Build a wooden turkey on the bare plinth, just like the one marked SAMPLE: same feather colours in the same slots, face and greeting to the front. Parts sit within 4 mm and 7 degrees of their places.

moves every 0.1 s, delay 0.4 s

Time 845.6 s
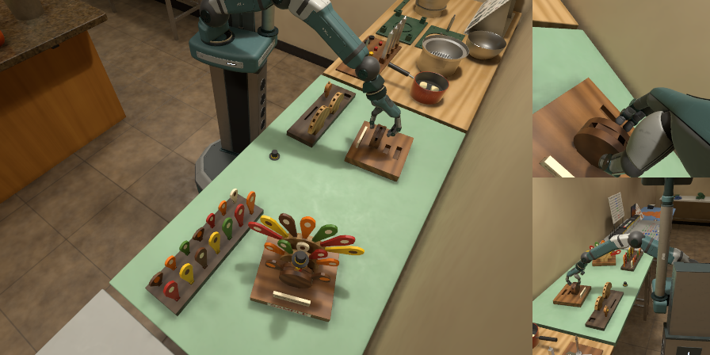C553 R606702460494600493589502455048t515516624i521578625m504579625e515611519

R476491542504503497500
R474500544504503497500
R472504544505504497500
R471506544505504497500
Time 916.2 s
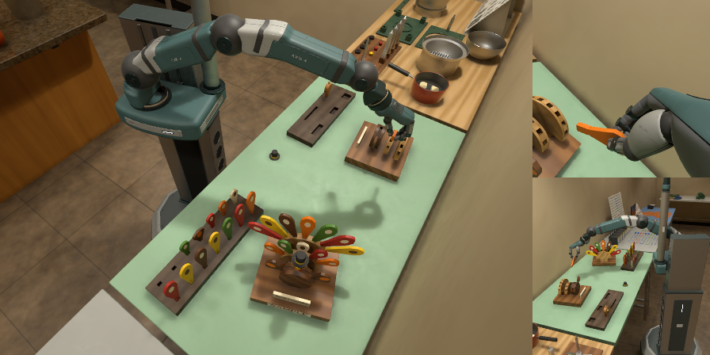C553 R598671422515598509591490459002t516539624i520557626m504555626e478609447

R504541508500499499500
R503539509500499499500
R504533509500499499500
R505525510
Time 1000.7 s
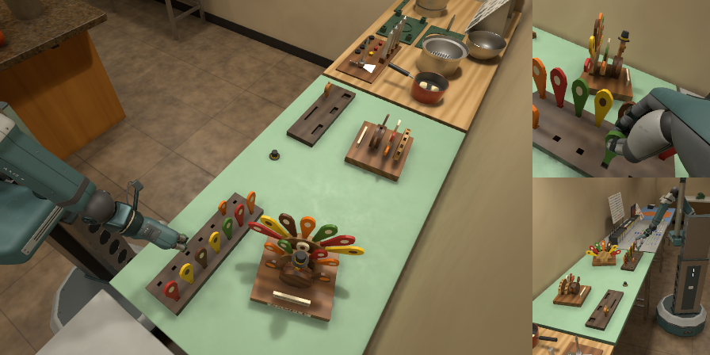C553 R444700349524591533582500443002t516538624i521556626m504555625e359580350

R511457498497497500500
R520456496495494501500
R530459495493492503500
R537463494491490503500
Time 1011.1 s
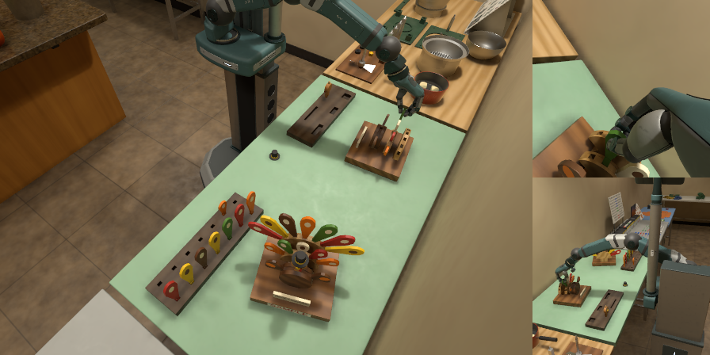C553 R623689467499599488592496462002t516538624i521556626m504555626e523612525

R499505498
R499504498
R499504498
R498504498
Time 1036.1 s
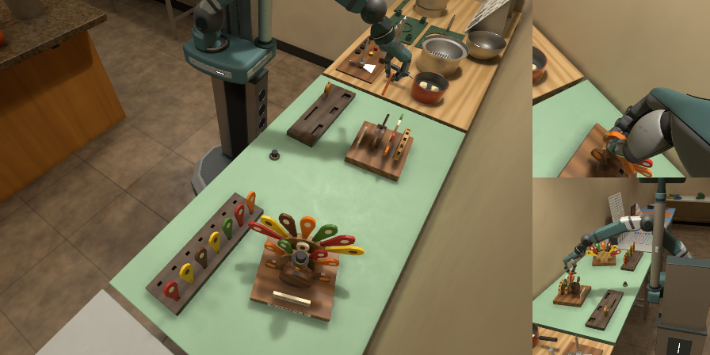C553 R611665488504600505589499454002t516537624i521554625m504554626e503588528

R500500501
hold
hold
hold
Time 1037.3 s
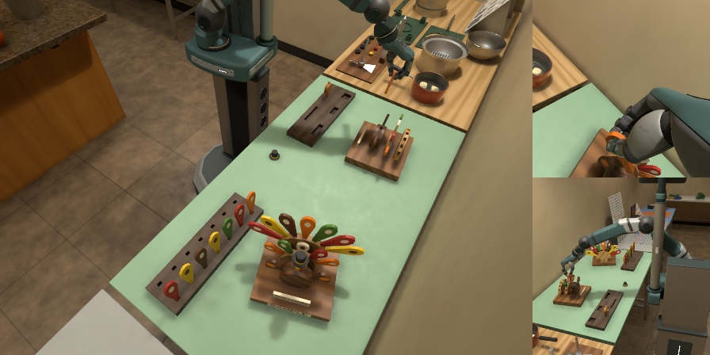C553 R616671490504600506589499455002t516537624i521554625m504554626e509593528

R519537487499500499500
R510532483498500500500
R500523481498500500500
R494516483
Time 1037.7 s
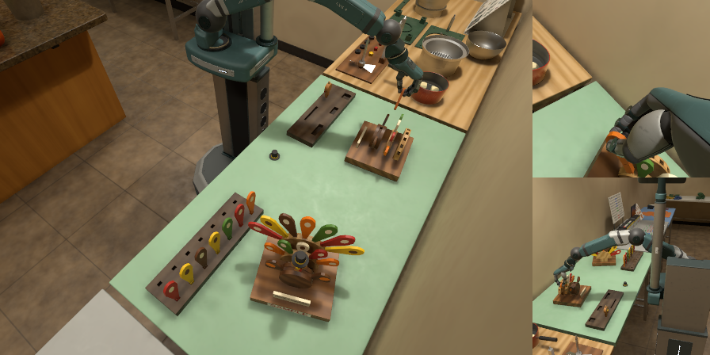C553 R629687487504600506590499456002t516537624i521554625m504554626e520611525

R494508489
R497502496499500499500
R499499499
R500499500500500500500
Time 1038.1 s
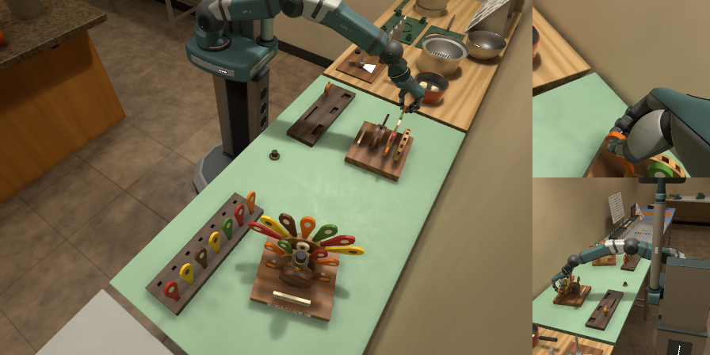C553 R631699480503600504590499456002t516537624i521554625m504554626e523621521

hold
hold
R499500500
R499500499
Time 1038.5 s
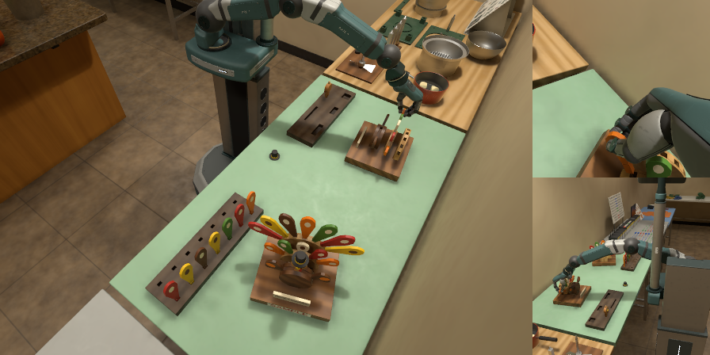C553 R630699479504600503590498455002t516537624i521554625m504554626e523621520

R499500498
R499501497
R498501497
R498501497500500500500
R498501497
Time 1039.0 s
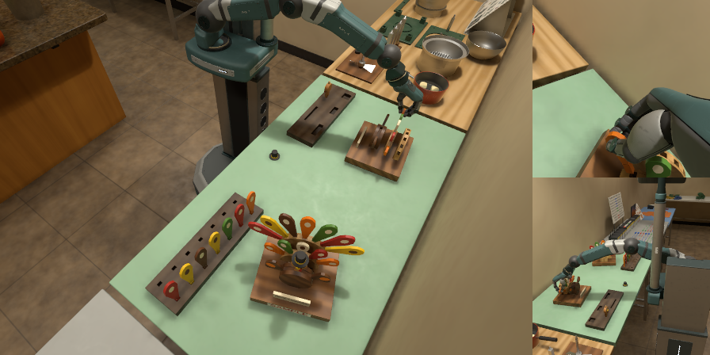C553 R630699479503600503589498455002t516537624i521554625m504554626e523621520

R498502497500500500500
R498503497
R498503497500500500500
R498503497
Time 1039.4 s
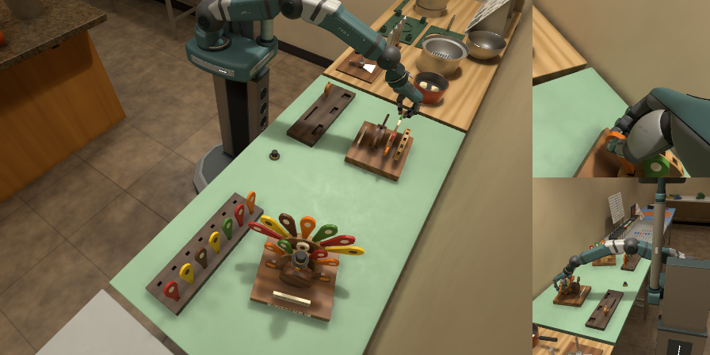C553 R629700477503600503589498455002t516537624i521554625m504554626e523621520

R498503496
R497503496500500500500
R497502496
R497502496
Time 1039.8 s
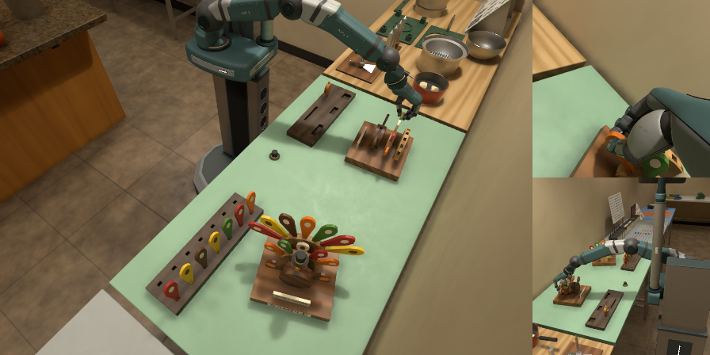C553 R629701476503600502589498455002t516537624i521554625m504554626e523622519

R498503496500501500500
R498503496
R498501497
hold
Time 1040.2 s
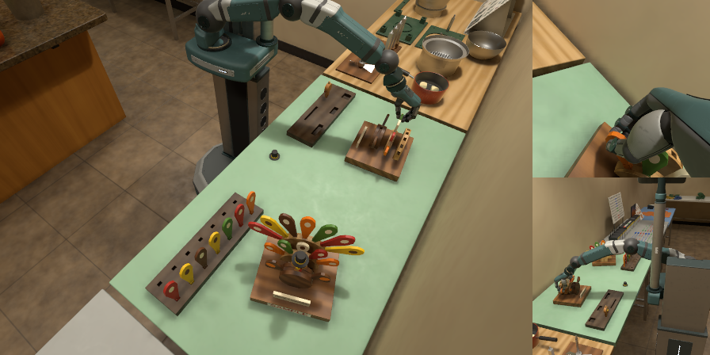C553 R628702474503600502589498455002t516537624i521554625m504554626e523622518

hold
hold
Rt501510497i499494498m500496498
Rt499500500i500499500m500499500
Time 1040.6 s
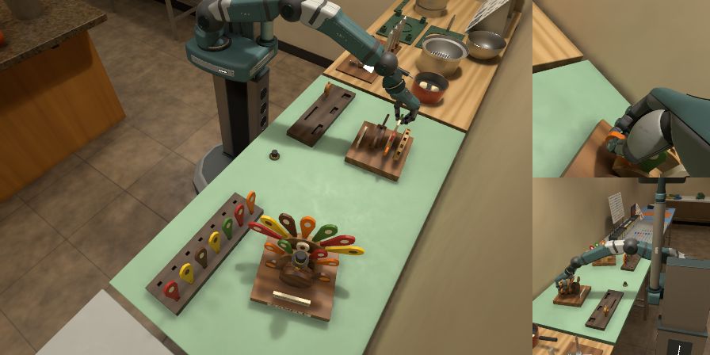C553 R627703473503600502589498454002t516537624i521554625m504554626e522622518

Rt500498500i500502500m500502500
Rt500496500i500504500m500504500
Rt500491500i500510500m500512500
Ri500509500m500511500
Rt500496500m500507500
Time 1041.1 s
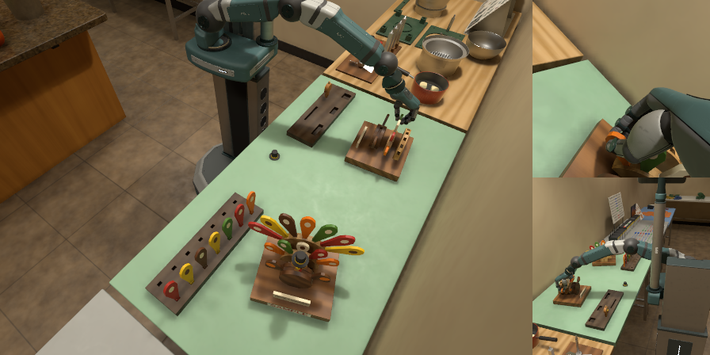C553 R627703473503600502589498454005t516535625i521555625m504555626e522622518

hold
hold
Rm500499499
R499491500
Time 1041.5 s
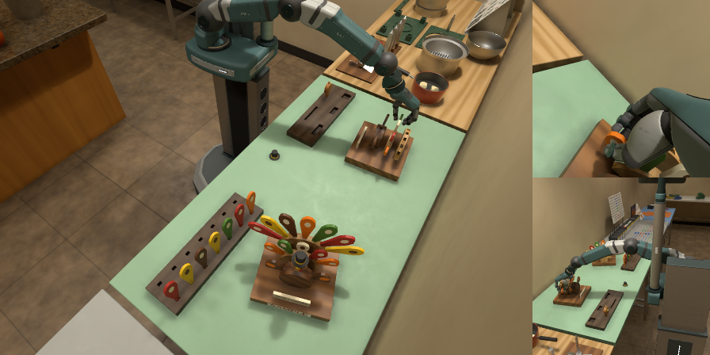C553 R627703473503600502589498454023t515527625i521564625m504566626e522622518

R499474499499500500500
R496461492
R490456483498500499500
R485460473496501499500
R480468465496501500500
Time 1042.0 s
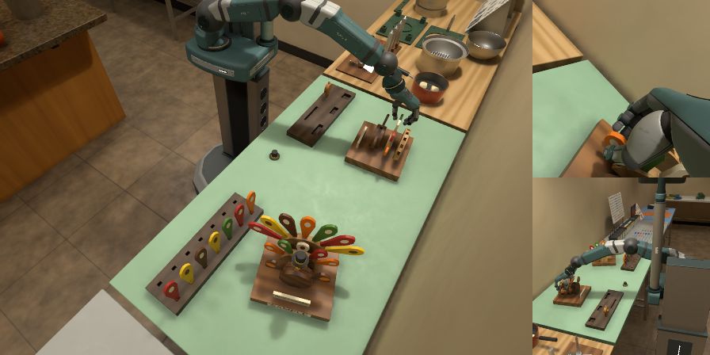C553 R627700473503600502589498454023t516527625i521566625m504565625e522620518

R476475459495501500500
R474481457494501500500
R471485457494502501500
R469488457494502501500
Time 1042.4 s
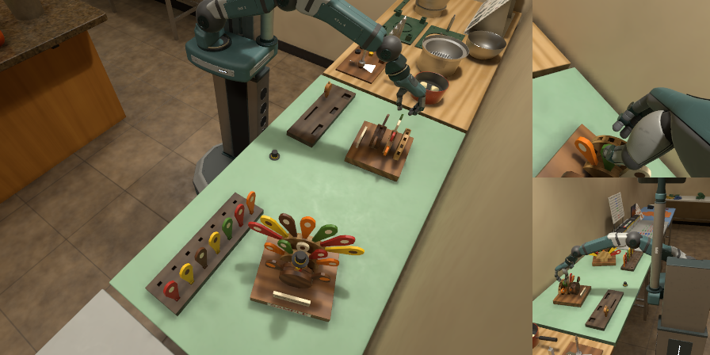C553 R622683464504600497588495453023t516527625i521566625m504565625e516611515

R468491456494502501500
R467492457494502501500
R465493458494502501500
R463494459493502501500
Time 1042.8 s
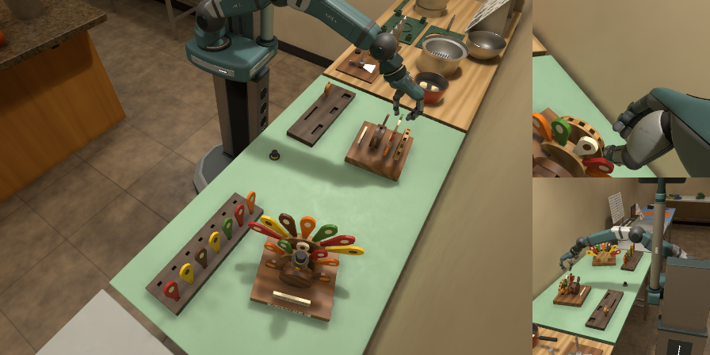C553 R611675446503599489587492452023t516527625i521566625m504565625e510606510

R462495460493502502500
R461496461494502502500
R460497462494502502500
R459497464493502502500
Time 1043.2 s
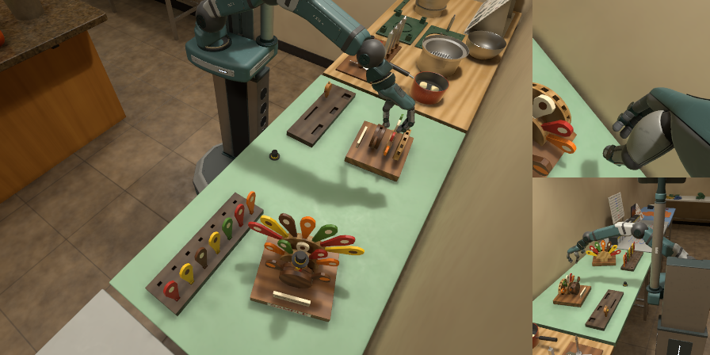C553 R597672428502598480586488450023t516527625i521566625m504565625e503603505

R458498466493502502500
R457499466494502503500
R456499467494503503500
R454500469494503503500
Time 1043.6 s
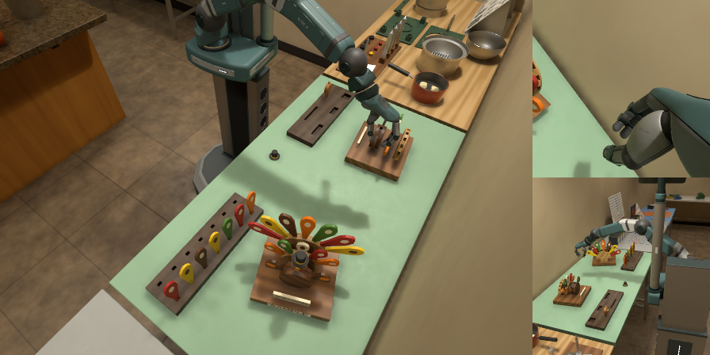C553 R580671411498596471585486449023t516527625i521566625m504565625e496600500

R454501471494502504500
R453501472494502504500
R452501472494503504500
R451502474494503504500
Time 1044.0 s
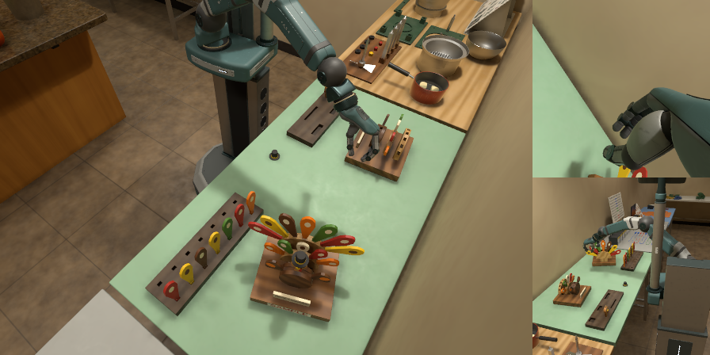C553 R562670397494592462583484447023t516527625i521566625m504565625e489598496

R450503476494503504500
R449504477494503504500
R449504479494503505500
R449504480495503505500
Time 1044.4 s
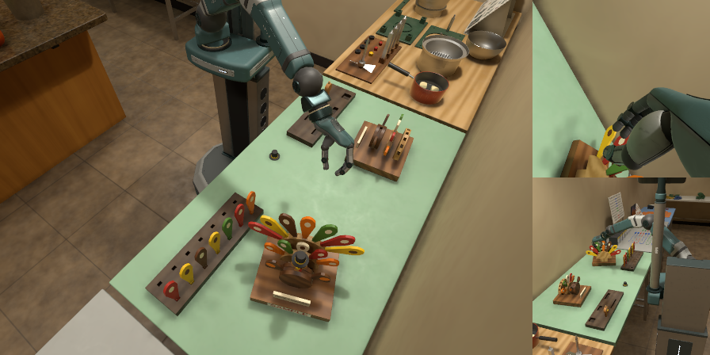C553 R542670385487588455582484446023t516527625i521566625m504565625e481596493

R448504482495503505500
R448505484495503505500
R447506485495503506500
R447506486495503506500
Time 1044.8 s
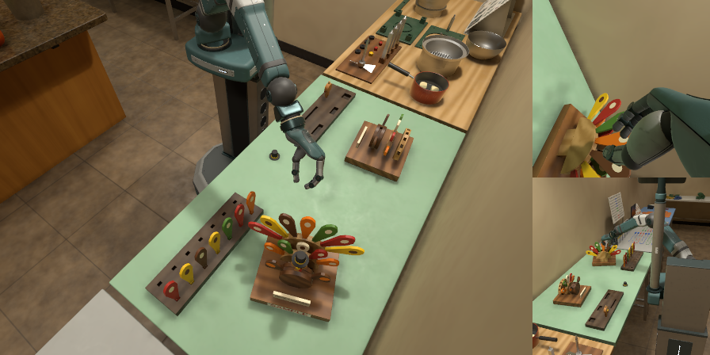C553 R521672375479583448581485443023t516527625i521566625m504565625e474595490

R446507488495504506500
R446507490495504506500
R446508492495504506500
R446508493495504506500
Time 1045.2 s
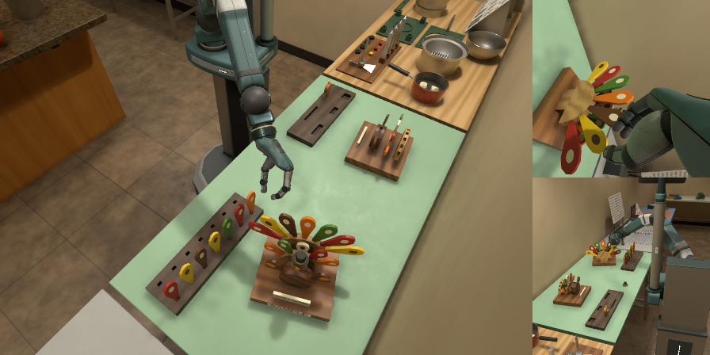C553 R499674368470577443579487441023t516527625i521566625m504565625e467595488

R445509495496504507500
R445509497496504507500
R446510498496504507500
R446511499497504507500
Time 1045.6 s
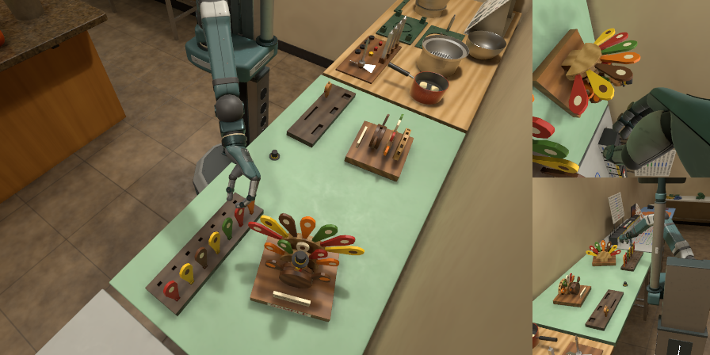C553 R476677364460569440577489437023t516527625i521566625m504565625e459596486

R446512501497504507500
R446512503497504507500
R449511504497504507500
R454511505498504507500
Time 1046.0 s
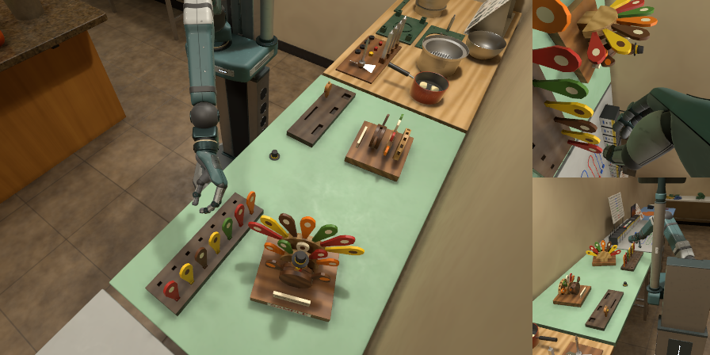C553 R453681362450561439574493433023t516527625i521566625m504565625e452597484

R467509505498503505500
R483504503
hold
hold
